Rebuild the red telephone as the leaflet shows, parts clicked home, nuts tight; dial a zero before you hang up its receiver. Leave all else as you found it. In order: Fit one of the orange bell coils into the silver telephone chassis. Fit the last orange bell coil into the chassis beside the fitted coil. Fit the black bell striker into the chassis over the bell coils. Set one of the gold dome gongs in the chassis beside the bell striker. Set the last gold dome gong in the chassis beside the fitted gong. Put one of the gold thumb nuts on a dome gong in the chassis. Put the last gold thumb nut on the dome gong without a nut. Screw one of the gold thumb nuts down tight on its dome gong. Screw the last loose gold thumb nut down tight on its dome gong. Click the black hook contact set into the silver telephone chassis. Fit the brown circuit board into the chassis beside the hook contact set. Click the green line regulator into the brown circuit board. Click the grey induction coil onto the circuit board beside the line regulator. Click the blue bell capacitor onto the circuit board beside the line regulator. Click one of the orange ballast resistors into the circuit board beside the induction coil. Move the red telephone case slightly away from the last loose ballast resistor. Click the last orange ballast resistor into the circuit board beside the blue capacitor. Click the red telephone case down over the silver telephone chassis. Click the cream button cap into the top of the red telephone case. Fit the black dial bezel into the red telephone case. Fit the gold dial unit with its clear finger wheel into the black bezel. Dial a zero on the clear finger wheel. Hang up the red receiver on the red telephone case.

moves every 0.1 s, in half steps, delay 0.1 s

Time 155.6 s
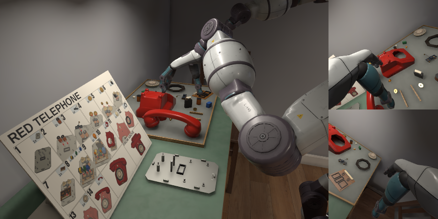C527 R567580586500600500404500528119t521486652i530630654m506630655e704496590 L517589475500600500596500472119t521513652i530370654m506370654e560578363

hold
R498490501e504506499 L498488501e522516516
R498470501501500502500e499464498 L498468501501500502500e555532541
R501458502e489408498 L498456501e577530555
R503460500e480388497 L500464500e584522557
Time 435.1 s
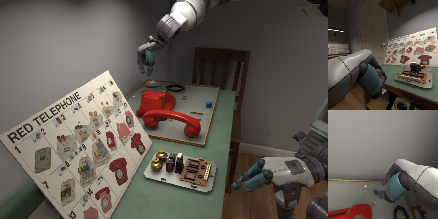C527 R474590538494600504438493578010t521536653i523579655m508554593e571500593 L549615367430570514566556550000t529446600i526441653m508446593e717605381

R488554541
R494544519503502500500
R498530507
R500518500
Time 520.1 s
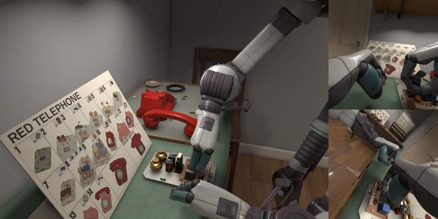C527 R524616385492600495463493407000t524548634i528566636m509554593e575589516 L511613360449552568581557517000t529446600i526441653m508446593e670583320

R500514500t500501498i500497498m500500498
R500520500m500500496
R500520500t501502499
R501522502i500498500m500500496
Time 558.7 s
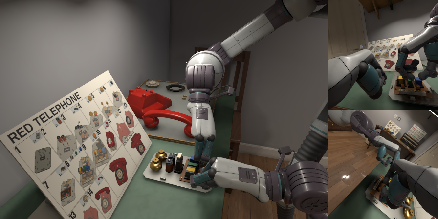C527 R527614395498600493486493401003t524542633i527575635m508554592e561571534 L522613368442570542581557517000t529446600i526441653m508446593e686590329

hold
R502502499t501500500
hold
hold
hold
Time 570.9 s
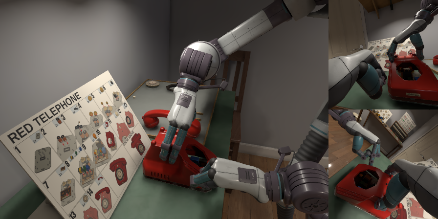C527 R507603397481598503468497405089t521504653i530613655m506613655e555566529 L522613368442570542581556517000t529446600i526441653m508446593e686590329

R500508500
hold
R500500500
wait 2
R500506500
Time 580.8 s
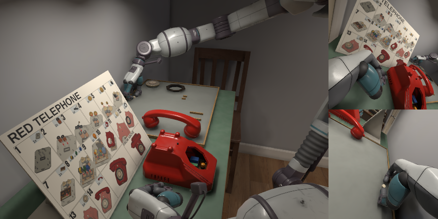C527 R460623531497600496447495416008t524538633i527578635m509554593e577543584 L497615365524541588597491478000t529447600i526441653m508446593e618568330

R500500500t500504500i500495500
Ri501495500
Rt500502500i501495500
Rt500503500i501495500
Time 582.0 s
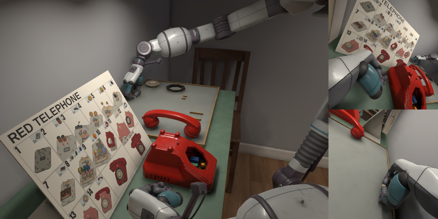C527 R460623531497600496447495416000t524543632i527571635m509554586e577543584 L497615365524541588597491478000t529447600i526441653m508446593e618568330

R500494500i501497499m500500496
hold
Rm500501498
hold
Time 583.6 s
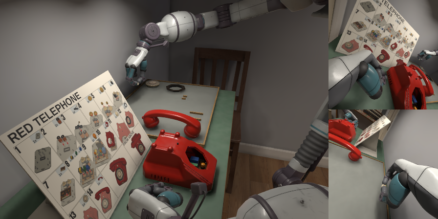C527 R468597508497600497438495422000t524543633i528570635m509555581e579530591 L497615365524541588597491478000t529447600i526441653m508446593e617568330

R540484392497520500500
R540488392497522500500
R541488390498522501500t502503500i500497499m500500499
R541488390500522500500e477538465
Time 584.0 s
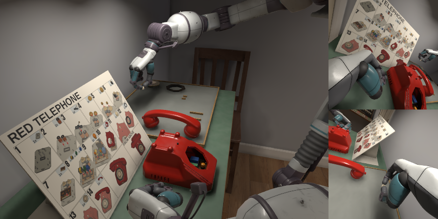C527 R477594485496600496426495433000t524543633i528570635m509555581e576535587 L497615365524541588597491478000t529447600i526441653m508446593e617568330

R541488390500520500500
R540488392500520500500
R540490392500522500500
R540488392500522500500t500504498i501496498
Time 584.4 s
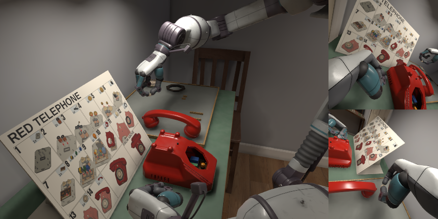C527 R485591461496600497416495446000t525543634i527570635m509555581e570546576 L497615365524541588597491478000t529447600i526441653m508446593e618568330

R540488392500522500500
R540488392500522500500e463554406
R540488392500520500500
R541488390501520502500
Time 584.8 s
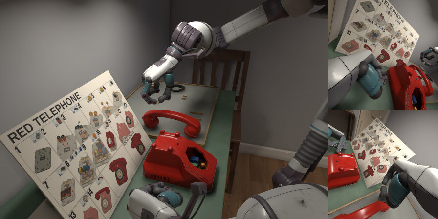C527 R494588438495600497408494460000t525543633i528570635m509555580e563558556 L497614365524541588597491478000t529447600i526441653m508446593e617568330

R541492390503520500500
R538494390503520500500e470540378
R540498392502520499500e476532379
R537510396500516500500e486530386
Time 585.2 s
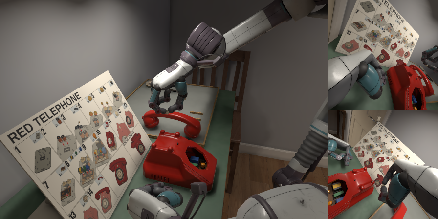C527 R502587415495600498403495475000t525543633i528570635m509555580e557568530 L497615365524541588597491478000t529447600i526441653m508446593e617568330

R536522404501510502500e495530399
R527534428e502524429
R517538453500502500500
R509534478
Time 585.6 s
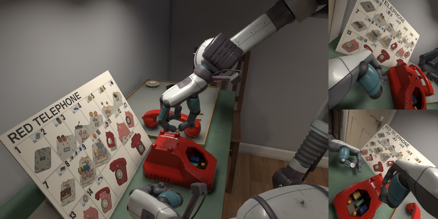C527 R508593398495600499402495480000t525543633i528570635m509555580e557573514 L497615365524541588597491478000t529447600i526441653m508446593e618568330

R504528492
R500518497
R502512499
hold
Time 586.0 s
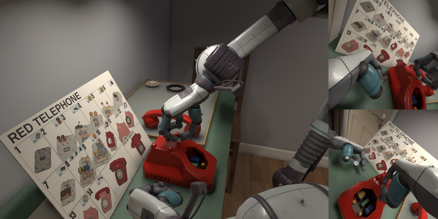C527 R509598397495600499402495480000t525543633i528570635m509555580e559575513 L497615365524541588597491478000t529447600i526441653m508446593e618568330

hold
hold
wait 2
R497502502
R495504504
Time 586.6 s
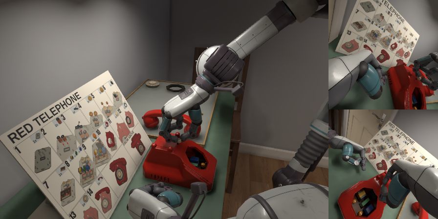C527 R509598397495600499402495480000t525543633i528570635m509555580e559575514 L497615365524541588597491478000t529447600i526441653m508446593e618568330

R497506502500500503500
R498506501
R500506500
R500506500
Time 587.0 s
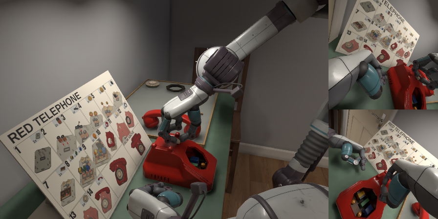C527 R508599398494600499402494480000t525543633i528570635m509555580e560575514 L497615365524541588597491478000t529447600i526441653m508446593e618568330

hold
hold
hold
Rt500502499i500497499
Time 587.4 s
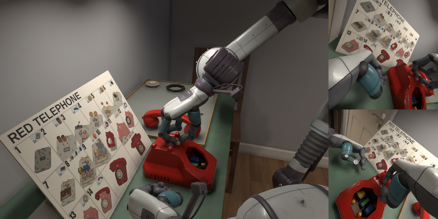C527 R508599398494600499402493480000t525544633i528570635m509555580e560576515 L497615365524541588597491478000t529447600i526441653m508446593e618568330

Rt500501500i500499500
Rt500499500i500501500
hold
Rt500498500i500501500
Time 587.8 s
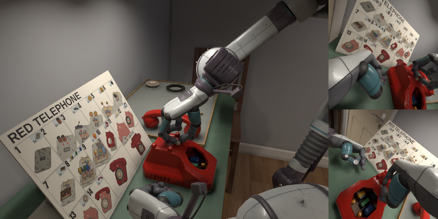C527 R508599398494600499402493480000t525543633i527571635m509555580e560576515 L497615365524541588597491478000t529447600i526441653m508446593e618568330

Ri500501500
Rt500496500i500504500
Rt500495500i499507500m500499504
Rt500497500m500500507
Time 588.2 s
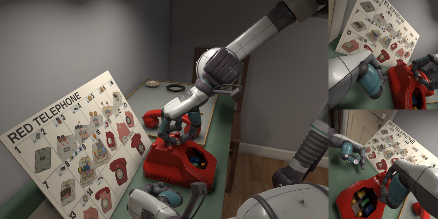C527 R508600398494600499402494480004t525540633i527574635m509555581e560576515 L497615365524541588597491478000t529447600i526441653m508446593e618568330

Ri499503500m500500508
R499498498m500500507
R500488500m500500505
R500480500m500500504
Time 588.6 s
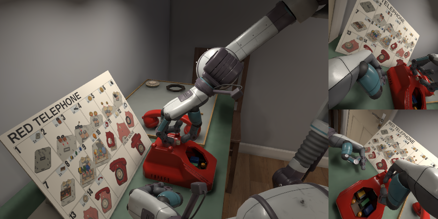C527 R508599398494600499402494480008t525538633i526578635m509554590e559575514 L497615365524541588597491478000t529447600i526441653m508446593e618568330

R500484500
hold
hold
hold
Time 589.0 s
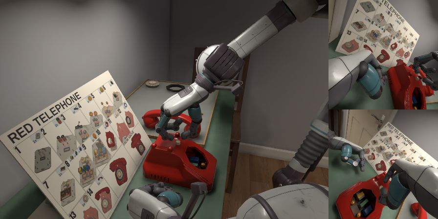C527 R508597398494600499402493480008t525538633i526578635m509554593e559575514 L497615365524541588597491478000t529447600i526441653m508446593e618568330

Rt499501500i500498500
R500500497501500502500t499505500i500495500
R502504496
R500508497i501495500
R500514500t501503500i501495500
R500518500i501495500e502500506
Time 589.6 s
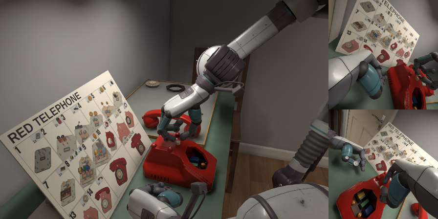C527 R508598397493600499402493480000t524543633i527572636m509554593e559576514 L497615365524541588597491478000t529447600i526441653m508446593e618568330

R501522502t500503500i500495500
R500522500t500499500i500499500
R500528500t500502499i500497498m500500498
R500528500t501504498i501496498m500499496
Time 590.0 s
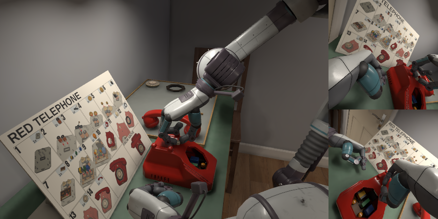C527 R508601397492600499402492480000t524542633i527570635m509554593e560576514 L498615365524541588597491478000t529447600i526441653m508446593e617568330

Rt501504499
Rm500500496
Rm500500496
hold
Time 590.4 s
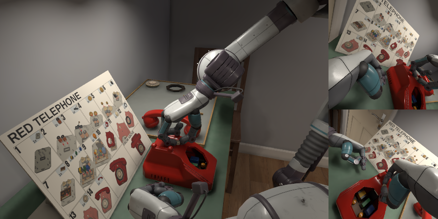C527 R508601397492600498402492481000t524543631i527571634m509554588e560576514 L498615365524541588597491478000t529447600i526441653m508446593e617568330

R500526500m500500496
R500532500
R500540500m500500496
hold
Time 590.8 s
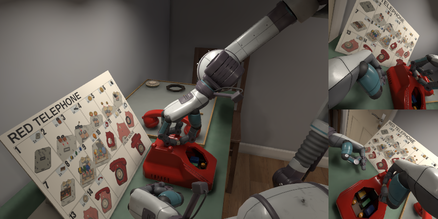C527 R508601397492600498402492481000t524543631i528571633m509554583e561576514 L498614365523541588597491478000t529447600i526441653m508446593e617568330

R503540500m500500497
hold
Rm500501498
R502536499t500502501i500496500
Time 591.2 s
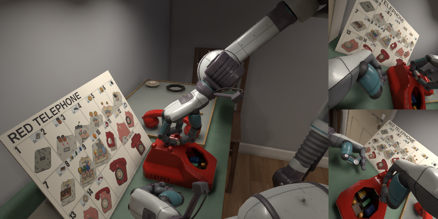C527 R508601397492600498402492481000t524543630i528571633m509554580e561576515 L498615365524541588597491478000t529447600i526441653m508446593e617568330

R500520500t500501500i500499500m500500501
R500500500t500499500i500500501
R500482500i500500501e489488498
R500466500i500499500
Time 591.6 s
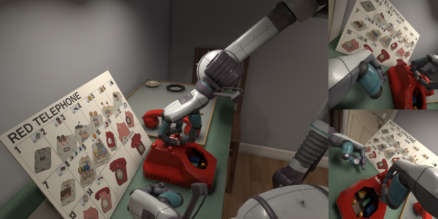C527 R508600397493600499402493480001t523542630i527572634m509554581e560576514 L497615365524541588597491478000t529447600i526441653m508446593e618568330

R500470500t500501500i500499499
hold
hold
Rt501502499
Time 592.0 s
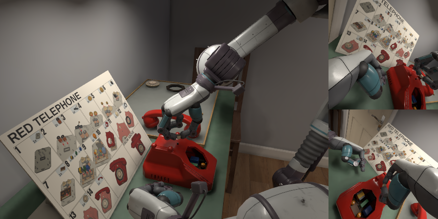C527 R508596397493600499402493480001t523542631i527572633m509554581e558574514 L497614365523541588597491478000t529447600i526441653m508446593e618568330

R500502500i501498499
Rt501502499
hold
R501504502t500502499
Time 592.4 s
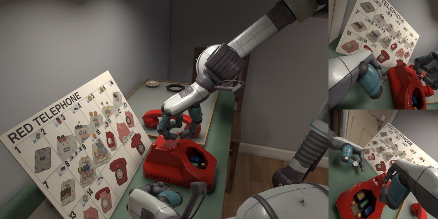C527 R508596397493600499402493480000t524542630i528572633m509554581e558574514 L497614365523541588597491478000t529447600i526441653m508446593e617568330

Rt500503499i500498499
hold
hold
R502508499
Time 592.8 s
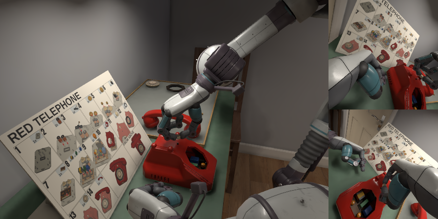C527 R508597397493600499402493480000t524543630i528572633m509554581e558574514 L497614365524541588597491478000t529447600i526441653m508446593e617568330

R502514499
R500518500
R498516501
R500514500i500497498
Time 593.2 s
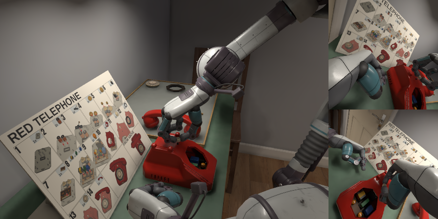C527 R508599397493600499402493480000t524543630i528572633m509554581e559575514 L497614365524541588597491478000t529447600i526441653m508446593e617568330

R500512500t501503499
R500510500
R500508500
hold
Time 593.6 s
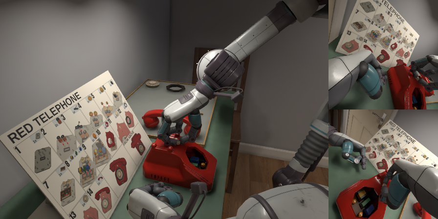C527 R508601397493600499402493480000t524543630i527571633m509554581e560576514 L497614365524541588597491478000t529447600i526441653m508446593e617568330

hold
Rt500501499i500499499
Rt500498500i500502500
hold
Rt501498500i500502500
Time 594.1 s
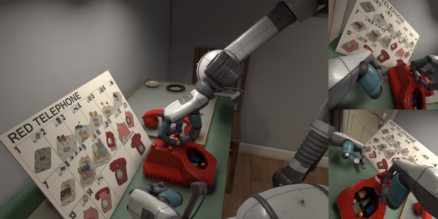C527 R508601397493600499402493480001t524542630i527573632m509554581e560576514 L497615365524541588597491478000t529447600i526441653m508446593e617568330

Rt501498500i500502500
hold
R500502500t500498500
Ri500501501
R500500500
R500492500i499501501
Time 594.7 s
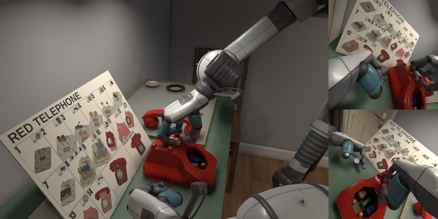C527 R508602397493600499402493480005t524539630i528574632m509554581e560576514 L497615365524541588597491478000t529447600i526441653m508446593e617568330

R500482500t499501501i499501501
R500476500t499500501i499503501m500500503
R500476500t500499502m500500507
R500486500t500498502i499503501m500500508
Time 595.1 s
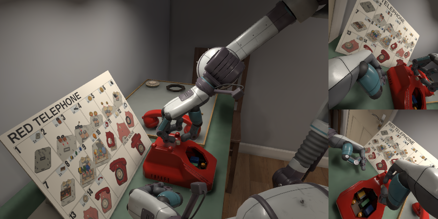C527 R508598397493600499402493480006t524539631i527576634m509554582e559575514 L497615365524541588597491478000t529447600i526441653m508446593e617568330

Rm500500508
Ri500501501
Rt500504501i500498501m500500504
Rt500505501i500496501
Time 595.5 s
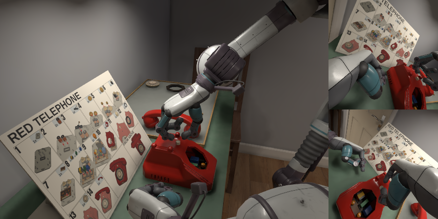C527 R508597397493600499402493480008t524538633i526579635m509554592e559575513 L497615365524541588597491478000t529447600i526441653m508446593e617568330

Ri500496500
Rt500503500i500495500
Rt500502500i500495500
Rt500503500i500495500
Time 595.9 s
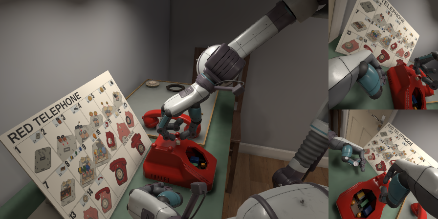C527 R508597397493600499402493480000t524543633i527573635m509554593e559575513 L497615365524541588597491478000t529447600i526441653m508446593e617568330

Rt500503500i500495500
Rt500504500i500495500
Rt500504500i500495500
Rt500504500i500497500
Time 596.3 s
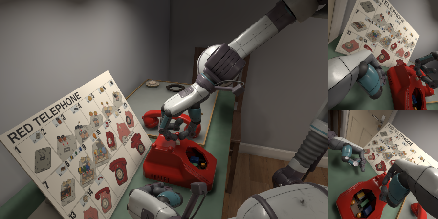C527 R508597397493600499402493480000t524546633i527567636m509554593e559575513 L497615365524541588597491478000t529447600i526441653m508446593e617568330

Rt500504500
Rt500501499i500498499m500501499
Rt501502498i501497498m500500496
hold
Rm500500496
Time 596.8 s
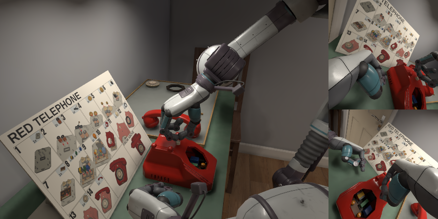C527 R508597397493600499402493480000t524549633i528565635m509554591e559575513 L497615365524541588597491478000t529447600i526441653m508446593e617568330

Rm500500496
hold
R497498500m500500498
hold
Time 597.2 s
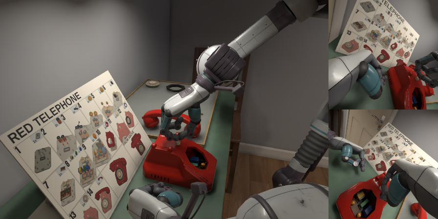C527 R508597397493600499402493480000t524549633i528565635m509554586e559575513 L497615365524541588597491478000t529447600i526441653m508446593e617568330

hold
Rt500501499
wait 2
R502506499
R502512499e499500506
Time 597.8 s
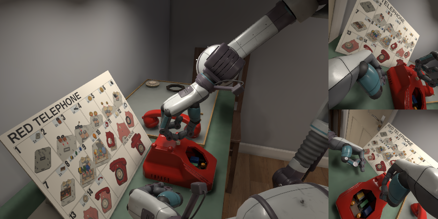C527 R508597397493600499402493480000t524548633i528565635m509554586e559575513 L497615365524541588597491478000t529447600i526441653m508446593e617568330

R500518500
R498518501i500499500
R500522500i500499500
R501530502t500503499i500498499m500500499
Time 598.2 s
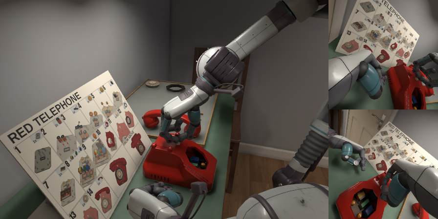C527 R508599397492600499402492480000t524548632i528564634m509554586e559575514 L498614365523541588597491478000t529447600i526441653m508446593e617568330

R501536502i500497500m500500497
R500540500t501504500i500496500m500500496
R500540500m500500496
Rm500500497
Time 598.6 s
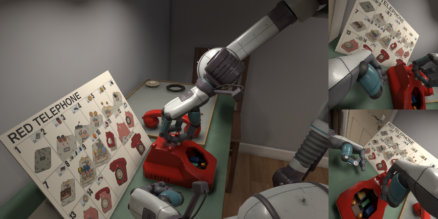C527 R508599397492600498402492480000t524549630i528565633m509554582e560576514 L498614365524541588597491478000t529447600i526441653m508446593e617568330

R500540500m500501497
hold
R500538500
R500522500t501501502i500500502m500500503
R500502500t501496502i499506502m500499508
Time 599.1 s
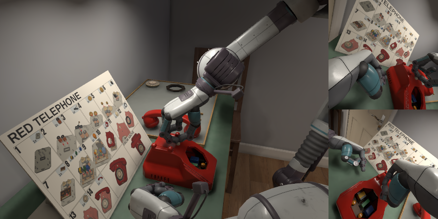C527 R508599397492600498402492480000t524549630i528565633m509555579e560576514 L498615365524541588597491478000t529447600i526441653m508446593e618568330

R500484500t501493502i499510502m500499511e490490497
R499468498t500492502i498510502m499500508e486484498
R500470500m499500506
R501488502
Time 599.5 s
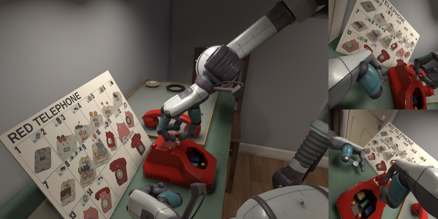C527 R508595397493600499402493480002t524542633i527575635m509554590e558574513 L497614365524541588597491478000t529447600i526441653m508446593e618568330

hold
hold
hold
hold
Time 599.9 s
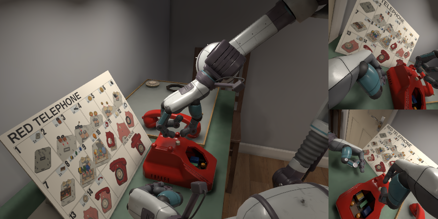C527 R508594397493600499402493480004t524541633i526576635m508554592e557574513 L497614365524541588597491478000t529447600i526441653m508446593e618568330

R502502499
hold
hold
hold
R502488506
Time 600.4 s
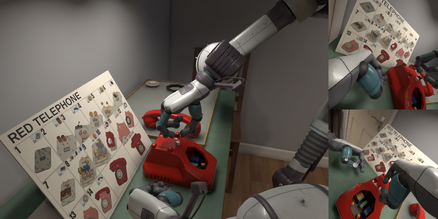C527 R508594397493600499402493480004t524541633i526576635m508554592e558574513 L497614365524541588597491478000t529447600i526441653m508446593e618568330

R501474519
R501464549500496500500
R502466580500490500500
R505478608500478500500e512468628
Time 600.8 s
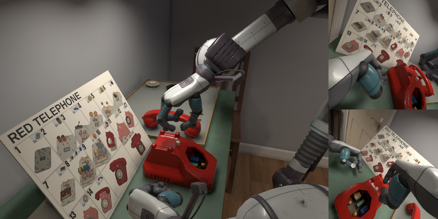C527 R508588404493600499403492478004t524541633i526576635m508554592e557571523 L497615364523541588597491478000t529447600i526441653m508446593e618568330

R506490622500466497500e526460654
R505498625500456497500e558480651
R504504624500450497500e577486642
R506508622500448497500e569454648
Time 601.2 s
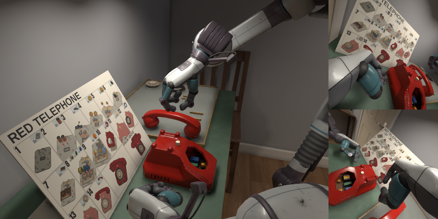C527 R509586429493600498412493453004t524541633i526576635m508554592e568566554 L497614365524541588597491478000t529447600i526441653m508446593e618568330

R503506622500446497500e553412650
R502508625500444497500
R502508628499444496500
R502508625499446496500
